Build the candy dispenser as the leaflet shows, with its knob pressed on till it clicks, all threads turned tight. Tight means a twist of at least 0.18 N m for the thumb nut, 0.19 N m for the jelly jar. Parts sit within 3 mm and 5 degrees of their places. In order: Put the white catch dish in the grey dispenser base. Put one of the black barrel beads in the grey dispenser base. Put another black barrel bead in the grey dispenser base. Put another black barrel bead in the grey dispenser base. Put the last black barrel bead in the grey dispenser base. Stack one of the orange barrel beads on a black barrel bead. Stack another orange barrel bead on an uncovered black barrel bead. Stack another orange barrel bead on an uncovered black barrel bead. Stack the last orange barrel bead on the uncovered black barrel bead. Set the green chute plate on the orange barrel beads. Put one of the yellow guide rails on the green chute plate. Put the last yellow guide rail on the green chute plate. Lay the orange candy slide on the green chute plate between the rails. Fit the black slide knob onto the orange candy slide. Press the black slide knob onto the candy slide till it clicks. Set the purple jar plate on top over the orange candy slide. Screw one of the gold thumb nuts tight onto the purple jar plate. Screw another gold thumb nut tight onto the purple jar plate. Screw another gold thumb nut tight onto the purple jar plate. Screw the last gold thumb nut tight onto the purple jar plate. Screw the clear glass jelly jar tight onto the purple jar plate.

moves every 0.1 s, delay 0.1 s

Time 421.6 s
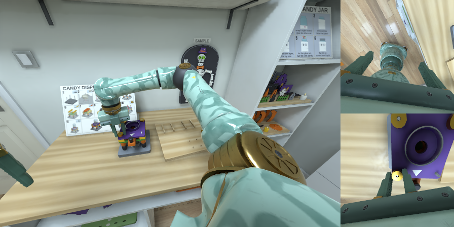C532 R442590353500600501597499523025e513523352 L429551266500600500552500585110e411496195 E440532

R501500500500554500500e499494498
R501500500501554500500
R500500500501554500500
R500500500500542500500
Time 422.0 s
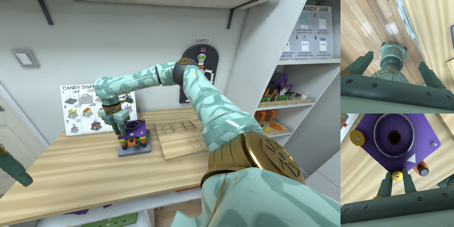C532 R443589353500600501586500449025e513519351 L429550265500600500552500585110e411495195 E440532

R500500500500522501500
hold
hold
hold
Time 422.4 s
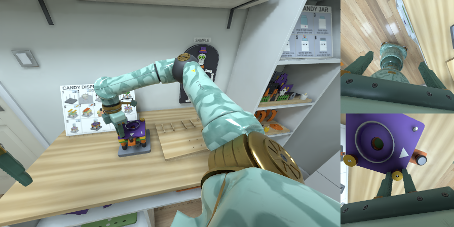C532 R443589352500600501568501427025e513517350 L429550265500600500552500585110e411496195 E440532

R500500500500496500510
R500500500500490500507
R500499500500472500500
R500499500500454500500
